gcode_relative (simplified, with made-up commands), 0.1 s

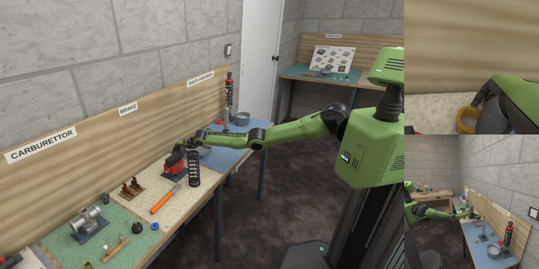R 701 -561 19, 47 7 -88, 30 -95 9, 38, tips 15 10 124, 15 84 125, 6 43 75, -10 40 66. Base. Camera 741 554 768, -15 -86 -48, -98 19 -3

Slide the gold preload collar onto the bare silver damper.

G91 G1 X0.7 Y-0.8 Z-0.3 A0.0 B0.0 C0.0 S38.6
